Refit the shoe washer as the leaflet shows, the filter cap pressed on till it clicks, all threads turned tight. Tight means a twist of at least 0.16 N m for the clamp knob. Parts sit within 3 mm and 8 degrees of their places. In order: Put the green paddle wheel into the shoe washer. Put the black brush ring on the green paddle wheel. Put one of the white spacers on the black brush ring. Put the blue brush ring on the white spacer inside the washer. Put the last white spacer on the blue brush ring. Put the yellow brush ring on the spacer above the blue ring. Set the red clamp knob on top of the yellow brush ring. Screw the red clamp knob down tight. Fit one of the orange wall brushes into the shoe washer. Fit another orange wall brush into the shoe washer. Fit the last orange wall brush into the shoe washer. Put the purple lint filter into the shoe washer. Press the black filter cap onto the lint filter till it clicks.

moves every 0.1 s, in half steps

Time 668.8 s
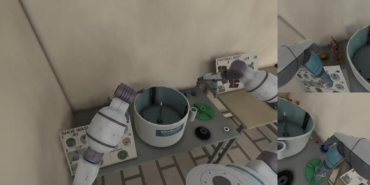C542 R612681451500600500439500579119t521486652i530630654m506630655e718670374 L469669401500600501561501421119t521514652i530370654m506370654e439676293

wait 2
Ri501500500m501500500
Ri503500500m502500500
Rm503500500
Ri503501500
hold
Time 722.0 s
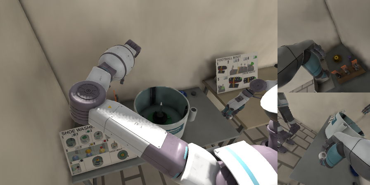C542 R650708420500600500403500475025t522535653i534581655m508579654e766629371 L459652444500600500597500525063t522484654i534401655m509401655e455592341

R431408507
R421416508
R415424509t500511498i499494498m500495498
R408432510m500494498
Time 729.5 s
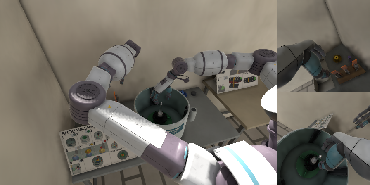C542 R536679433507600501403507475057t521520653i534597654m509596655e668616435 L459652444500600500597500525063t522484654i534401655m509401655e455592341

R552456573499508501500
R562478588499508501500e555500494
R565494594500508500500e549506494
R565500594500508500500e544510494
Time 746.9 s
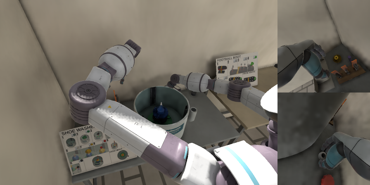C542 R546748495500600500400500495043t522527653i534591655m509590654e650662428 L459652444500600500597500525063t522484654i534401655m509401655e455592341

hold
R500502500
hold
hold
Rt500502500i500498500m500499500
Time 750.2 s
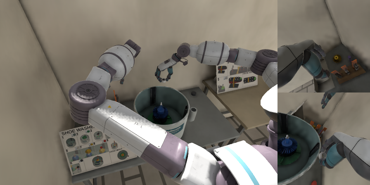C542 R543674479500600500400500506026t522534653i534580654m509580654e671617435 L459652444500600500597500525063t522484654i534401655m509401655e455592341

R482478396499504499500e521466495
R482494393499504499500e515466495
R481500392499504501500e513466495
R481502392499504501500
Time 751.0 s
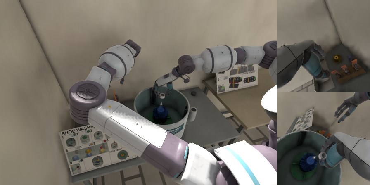C542 R535674434500600501401500513026t522534653i534580654m509580654e674605433 L459652444500600500597500525063t522484654i534401655m509401655e455592341

R493544463497502500500e492514503
R498538490
R500520500
hold
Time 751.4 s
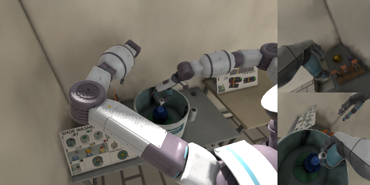C542 R535681431500600500401500514026t522534653i534580654m509580654e672608434 L459652444500600500597500525063t522484654i534401655m509401655e455592341

hold
hold
hold
hold
hold
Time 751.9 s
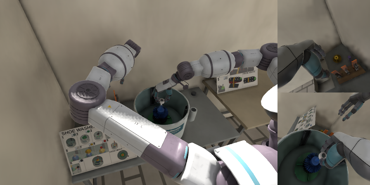C542 R535681431500600500401500514026t522534653i534580654m509580654e672608434 L459652444500600500597500525063t522484654i534401655m509401655e455592341

hold
R499502501
R496506502
R497510500
R500512500
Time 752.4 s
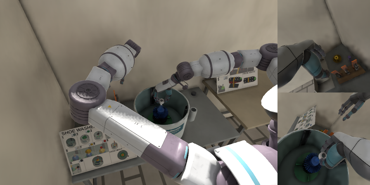C542 R534682431500600500401500514026t522534653i534580654m509580654e672608434 L459652444500600500597500525063t522484654i534401655m509401655e455592341

R500512500
R500512500
R500512500
R500512500
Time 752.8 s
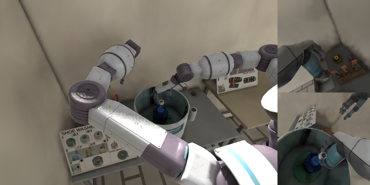C542 R534684431500600500401500514026t522534653i534580654m509580654e672610434 L459652444500600500597500525063t522484654i534401655m509401655e455592341

R500512500
R500512500
R500512500
R500512500
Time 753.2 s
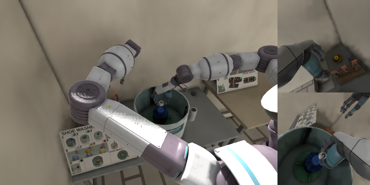C542 R534687431500600500401500514026t522534653i534580654m509580654e672612434 L459652444500600500597500525063t522484654i534401655m509401655e455592341

R500512500
R500512500
hold
hold
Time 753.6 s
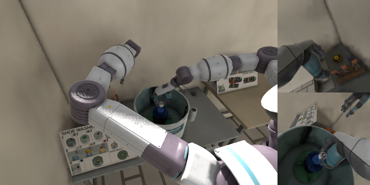C542 R534689432500600500401500514026t522534653i534580654m509580654e672613434 L459652444500600500597500525063t522484654i534401655m509401655e455592341

hold
R500526497e496508502
R500552497e494522503
R500560497e494530503
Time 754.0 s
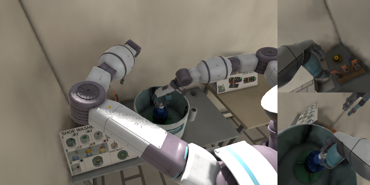C542 R534694431500600500401500514026t522534653i534580654m509580654e671615435 L459652444500600500597500525063t522484654i534401655m509401655e455592341

R499542501501500501500e499524501
R500524500e500512500
hold
hold
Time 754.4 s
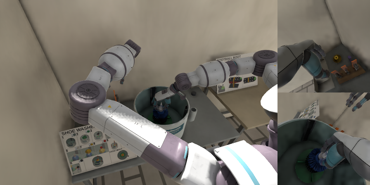C542 R534700431500600500401500514026t522534653i534580654m509580654e670618435 L459652444500600500597500525063t522484654i534401655m509401655e455592341

hold
Rt501512497i499494498m499494497 L463504498500496500500
Rt500504499i500498499m500498499 L423508497500490500500
Rt500499500i500501500m500501500 L398520492500486500500
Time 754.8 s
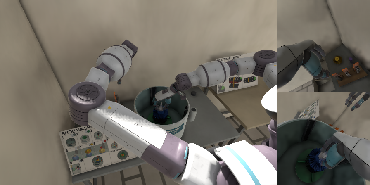C542 R535700431499600500401499514026t522533653i534580654m508580654e670618435 L452653444500600500596500528063t522484654i534401655m509401655e454593340

R497490500 L394532491500484500500e490518488
R500460500i500501500m500501500 L399546491500484500500e491524495
R501424501t500499500i500501500m500501500 L408556493501484501500e493528499
R501400501t500497500i500503500m500503500 L419572493501484501500e494534503
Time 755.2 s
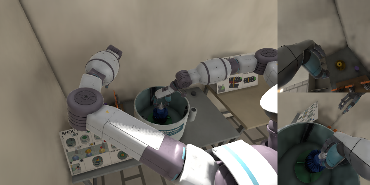C542 R534693431500600500401500514030t521532653i534582654m509582654e671614434 L431661442501600499592500538063t522484654i534401655m509401655e452598339

R503392506t500493500i499508500m500509500 L426582494501484501500e497536509
R515414536t500491500i500511500m500511500 L438594494501486501500e496542516
R528438573t500491500i500511500m500511500 L448600498501486501500e502542518
R540470598i500506500m500506500 L460606499500484503500
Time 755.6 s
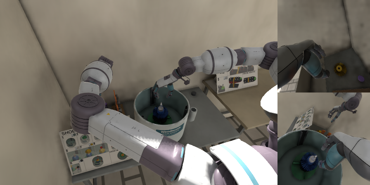C542 R536675436499600501401499514047t521524653i534591655m509592654e676606433 L419677441501600500588499547063t522484654i534401655m509401655e452606342

R545490607 L469608501500484503500
R546504609t500499500e528528499 L476610499500484503500
R545508607e520522499 L480610498501486501500
R542514605 L486608498501486501500
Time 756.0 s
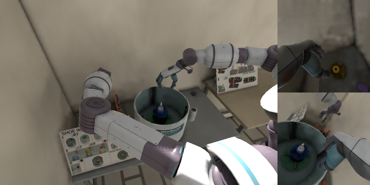C542 R546674460499600500401499514055t521520653i533595655m509596654e682610433 L412702441501600499582500558063t522484654i534401655m509401655e454618348

R543524603 L487608496501486501500e518554533
R543536600 L493606499501486501500e521556533
R542544599499502499500 L497600500501486501500e524554533
R539556594 L499578501501490501500
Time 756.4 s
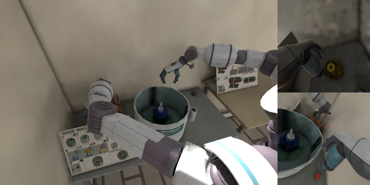C542 R555680481499600499401499514055t521520653i533595655m509596654e683618433 L411724441500600500575500566063t522484654i534401655m509401655e459629355

R535568585501500499500 L500552500
R532582574 L500524500
R528588564e482550502 L501508499500500500500
R523598552e480550501 L500498500
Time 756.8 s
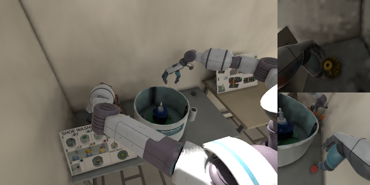C542 R562696496500600499401500514055t521520653i533595655m509596654e679629434 L410731441500600500574500567063t522484654i534401655m509401655e460634357

R517604543e479556499
R512612531e479562496
R509612522e477562495
R506606514e480558492
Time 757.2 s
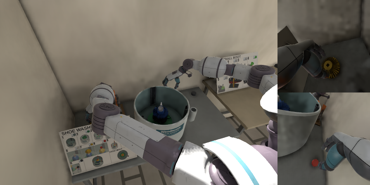C542 R565718504500600499401500514055t521520653i533595655m509596654e675642433 L410730441500600500574500567063t522484654i534401655m509401655e460633357

R502596507e477554492
R502574504e481540494
R499550501
R499526499
